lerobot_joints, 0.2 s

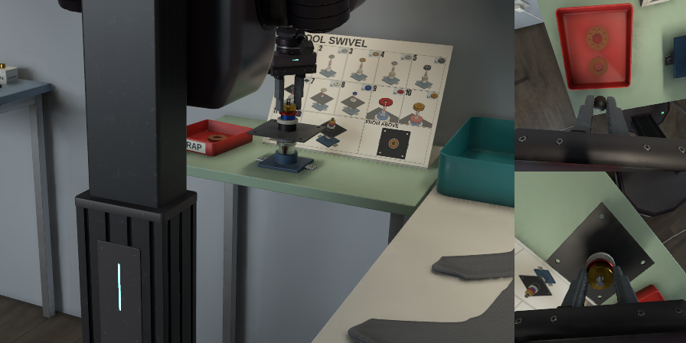R joints 106 12 -113 88 -71 16 116, 494 -22 142, 0 0 -100, -76 65 0, 34. L joints 111 42 -117 100 -75 12 -52, 495 214 156, 0 0 -100, -32 -95 0, 17. Torso joints 734. Base. Camera -1122 -642 560, 87 37 -32, 40 -92 3
{"right_j1.pos": 105.7, "right_j2.pos": 11.7, "right_j3.pos": -112.6, "right_j4.pos": 87.9, "right_j5.pos": -71.2, "right_j6.pos": 15.7, "right_j7.pos": 116.2, "right_grip.pos": 31, "left_j1.pos": 110.8, "left_j2.pos": 41.9, "left_j3.pos": -117.1, "left_j4.pos": 100.3, "left_j5.pos": -74.6, "left_j6.pos": 12.3, "left_j7.pos": -52.0, "left_grip.pos": 15, "t1.pos": 734.3, "forward.pos": 0.0, "left.pos": 0.0, "turn_left.pos": 0.0}

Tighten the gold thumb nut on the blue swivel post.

{"right_j1.pos": 105.7, "right_j2.pos": 11.6, "right_j3.pos": -112.5, "right_j4.pos": 87.7, "right_j5.pos": -71.4, "right_j6.pos": 15.9, "right_j7.pos": 142.0, "right_grip.pos": 22, "left_j1.pos": 110.8, "left_j2.pos": 41.9, "left_j3.pos": -117.1, "left_j4.pos": 100.3, "left_j5.pos": -74.6, "left_j6.pos": 12.3, "left_j7.pos": -52.0, "left_grip.pos": 0, "t1.pos": 734.3, "forward.pos": 0.1, "left.pos": 0.0, "turn_left.pos": 0.0}
